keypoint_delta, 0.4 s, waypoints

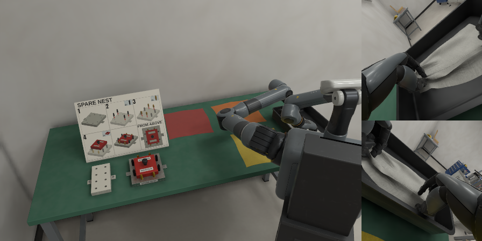R 585 935 1132, 13 99 4, 97 -14 22, 13, tips 16 26 123, 25 67 125, 6 44 75, -13 40 67. L 572 932 1320, 0 100 0, -97 0 -23, 0, tips 17 -38 122, 24 -54 123, 6 -44 65, -13 -42 58. Base. Camera 1778, -3 58 82, 100 6 0

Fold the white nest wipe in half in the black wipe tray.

R511503502476500495485505497t500499500i500500500m500500500r500500500 L500500500t501498500i500502499m500500500r500500500 B500500500
